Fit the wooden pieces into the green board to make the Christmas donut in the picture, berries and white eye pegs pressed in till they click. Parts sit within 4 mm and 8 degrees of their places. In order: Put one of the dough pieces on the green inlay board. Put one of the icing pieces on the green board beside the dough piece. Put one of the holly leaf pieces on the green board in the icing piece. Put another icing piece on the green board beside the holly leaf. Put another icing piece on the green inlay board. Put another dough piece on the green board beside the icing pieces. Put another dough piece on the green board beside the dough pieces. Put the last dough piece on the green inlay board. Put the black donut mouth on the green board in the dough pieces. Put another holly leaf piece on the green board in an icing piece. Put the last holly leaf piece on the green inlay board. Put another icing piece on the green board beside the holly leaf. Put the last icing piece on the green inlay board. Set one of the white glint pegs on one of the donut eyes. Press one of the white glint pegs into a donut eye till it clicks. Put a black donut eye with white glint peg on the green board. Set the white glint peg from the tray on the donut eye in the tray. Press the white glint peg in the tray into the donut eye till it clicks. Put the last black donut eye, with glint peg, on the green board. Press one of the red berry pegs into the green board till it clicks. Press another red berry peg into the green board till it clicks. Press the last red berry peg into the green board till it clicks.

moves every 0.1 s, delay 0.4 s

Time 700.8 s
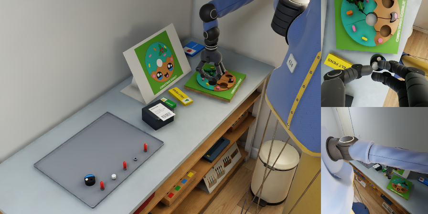C539 R571787668507600498594492466003t500484659i515516662m485503657e655671717

R511521510e495476504
R505517504e491484504
R501509500e494493503
Rt500507497i500488493e497496502
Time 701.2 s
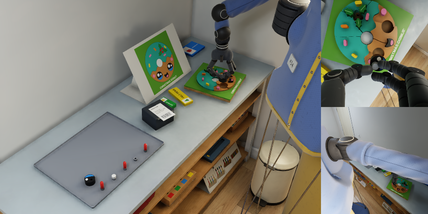C539 R585796680509600500598491484003t500484659i515516662m485503657e668666714

hold
hold
hold
hold
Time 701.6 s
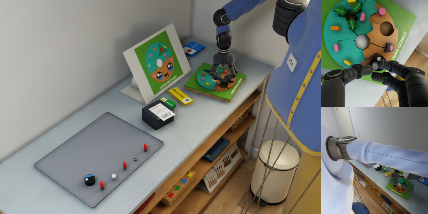C539 R586801681509600501598491483003t500484659i515516662m485503657e665661715

R499499499
R497500498
hold
hold
hold
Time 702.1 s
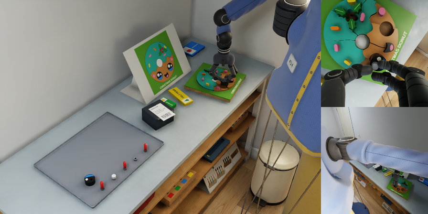C539 R586801681509600501598492483003t500484659i515516661m485503657e666661715

hold
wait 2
R500501500
R501503500
hold
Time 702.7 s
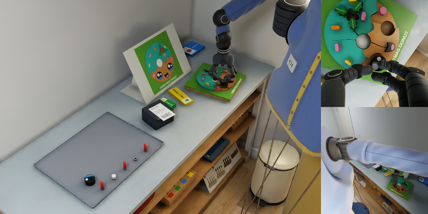C539 R585801681509600501598492483003t500484659i515516661m485503657e665661715

R500500499
hold
hold
hold
hold
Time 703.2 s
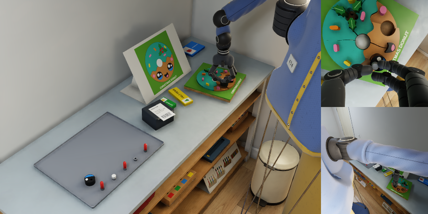C539 R586802681509600501598492483003t500484659i515516661m485503657e664661715

hold
R501499499
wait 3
R500500499
R500502499
R500503499
R500503499
R500502499
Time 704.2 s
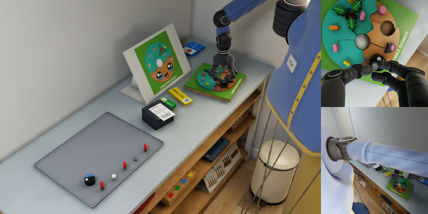C539 R586803681509600501598492483003t500484659i515516661m485503657e665661715

hold
hold
hold
R499497499
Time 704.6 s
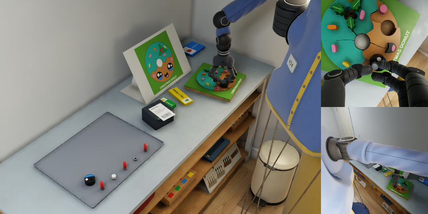C539 R586804681509600501598491483003t500484660i515516661m485503657e664662715

R499496499
R499498498
R499501498e502506500
R499503499e502506500
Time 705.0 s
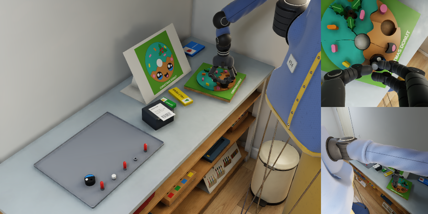C539 R586804681509600501598491483003t500484660i515516661m485503657e663662715

R500503499e499502501
hold
hold
R501499499500500501500
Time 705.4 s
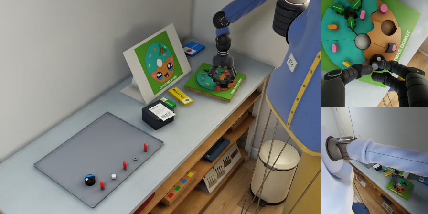C539 R585804681509600501598492483003t500484660i515516661m485503657e664663715

hold
hold
R500497499
R500494499
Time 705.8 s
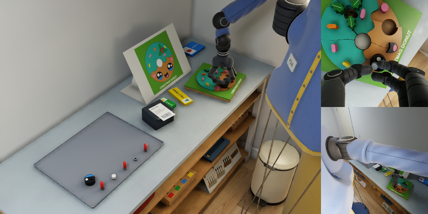C539 R585805681508600501598492483003t500483660i515516660m485503657e664663715

R500492499t500507496i500490495m500501500
R500491499
R500492499
R500493499
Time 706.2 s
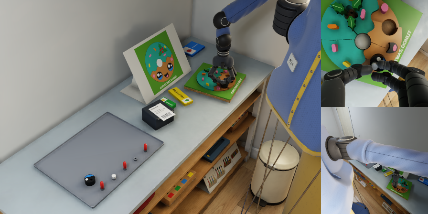C539 R586804681508600500598492483003t500484660i515516661m485503657e664662715

hold
hold
hold
Rt500507496i500489494m500499500
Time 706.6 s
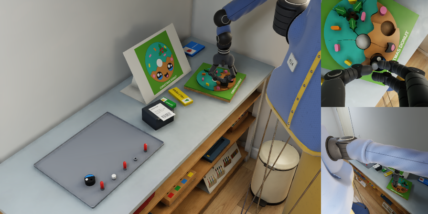C539 R586801681508600500598492483003t500484660i515516661m485504657e666661715

R500498499
Ri500488494
hold
hold
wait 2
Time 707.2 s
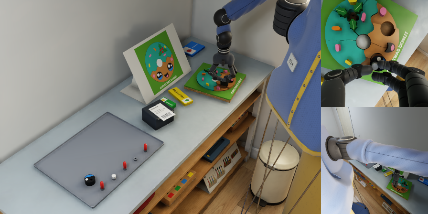C539 R586801681508600500598492483003t500484660i515516661m485503657e666661715

hold
R500500499501500502500
R501502499502500504500e516506496
R502502499502500505500
R501502499502501505500
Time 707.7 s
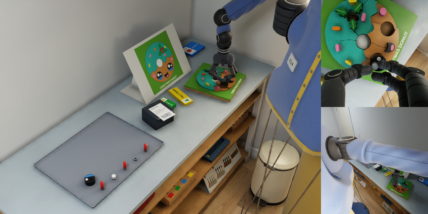C539 R586801681508600500598492483003t500484660i515516661m485503657e666661715

R501501499501501504500
hold
hold
hold
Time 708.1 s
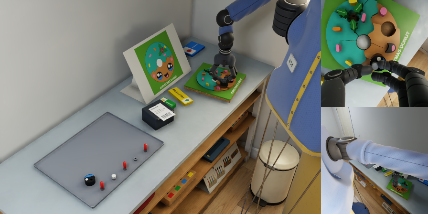C539 R586802682503600503599498483003t500484660i515516661m485503657e672662713

hold
hold
hold
hold
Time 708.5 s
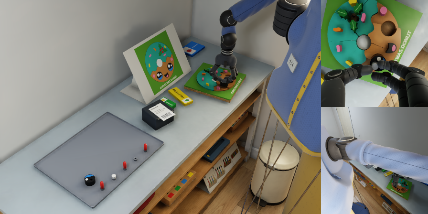C539 R586802681500600503598501482003t500484660i515516661m485503657e674663712

R499500498
R499501498
R499502498
R500503499
R500503499
R500502499
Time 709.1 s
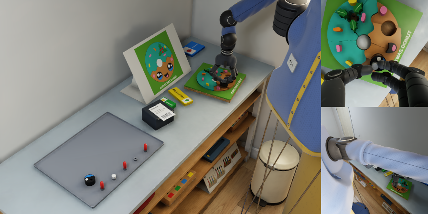C539 R586803681500600503598501482003t500484660i515516661m485503657e674663712

R500501498
hold
R500499499
hold
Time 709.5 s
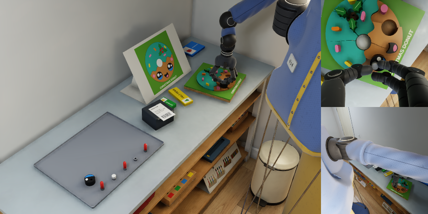C539 R586804681500600503598501482003t500484660i515516661m485503657e673663712

hold
R500501499
R500503499
R499503499
R499503499
hold
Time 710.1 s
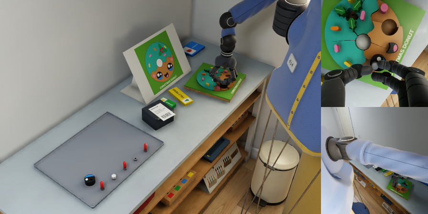C539 R586805681500600503598501482003t500484660i515516661m485503657e673663712

hold
hold
hold
R500501499e500505499
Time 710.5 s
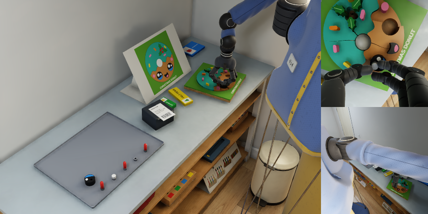C539 R586806681500600503598500482003t500484660i515516661m485503657e672664713

R500503499e499506499
R500504499
R499503498
hold
Ri500489495
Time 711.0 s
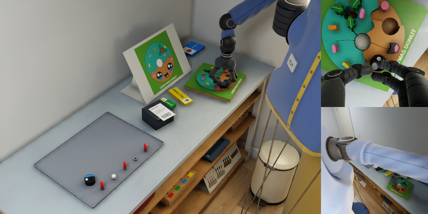C539 R586807681500600503598501482003t500484660i515516661m485503657e672665712

R500500499
hold
Rt500506497i500491496
Rt500502499i500497499
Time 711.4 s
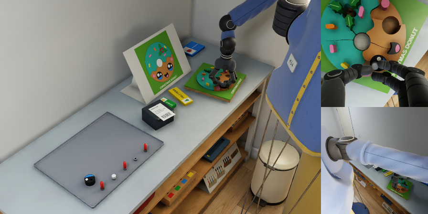C539 R586808681500600503598501482003t500484659i515516661m485503657e672665713

Rt500499500i500501500m500501500
Rt500498500i500502500m500502500
Rt500496500i500504500m500504500
Rt500495500i500505500m500505500
Rt500495500m500512502
Rt500499499i500500499m500511502
Rt500501499i500498499m500509502
hold
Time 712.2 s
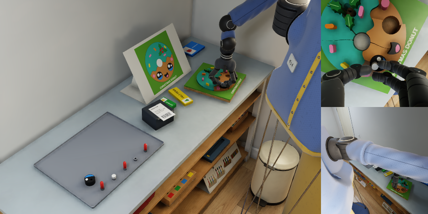C539 R586809681500600503598501482010t500480659i515519661m485506657e672665713

R499498499t500502500m500502501
R499494499t500501500
R499489497
R495487490i500499500e496498502
